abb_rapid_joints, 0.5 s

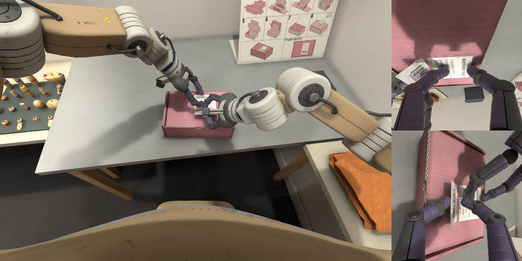R joints 48 22 -58 114 -67 -52 133, 420 -33 107, 51 47 -73, 82 0 57, 14, tips 0 -16 147, 0 14 146. L joints 94 2 -122 61 -28 28 -15, 491 -17 93, 3 -54 -84, 100 -1 4, 27, tips 0 24 147, 0 -20 146. Torso joints 513. Base. Head 0 60. Camera 86 0 565, 50 0 -87, 0 -100 0
T_ROB_R: MoveAbsJ [48.4,22.5,-57.5,113.8,-66.7,-51.8,132.9], vmax, fine, tool0;
T_ROB_R: g_MoveTo 13.8;
T_ROB_R: Set_thumb [0.0,-16.1,146.6];
T_ROB_R: Set_index [0.0,14.3,146.1];
T_ROB_L: MoveAbsJ [94.0,2.0,-122.5,60.6,-28.3,28.2,-15.1], vmax, fine, tool0;
T_ROB_L: g_MoveTo 27.5;
T_ROB_L: Set_thumb [0.0,24.3,146.9];
T_ROB_L: Set_index [0.0,-19.7,146.3];
Set_torso [512.8];
Set_base [0.0,0.0,0.0];
Set_head [0.0,59.9];

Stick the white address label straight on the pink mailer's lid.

T_ROB_R: MoveAbsJ [51.6,21.1,-57.3,113.5,-75.5,-47.6,143.5], vmax, fine, tool0;
T_ROB_R: g_MoveTo 13.5;
T_ROB_R: Set_thumb [0.0,-15.1,145.5];
T_ROB_R: Set_index [0.0,14.2,146.1];
T_ROB_L: MoveAbsJ [92.2,0.3,-123.6,57.1,-28.5,30.4,-15.5], vmax, fine, tool0;
T_ROB_L: g_MoveTo 10.4;
T_ROB_L: Set_thumb [0.0,14.3,145.0];
T_ROB_L: Set_index [0.0,-21.1,148.1];
Set_base [-0.1,0.0,0.0];
Set_head [0.0,59.8];
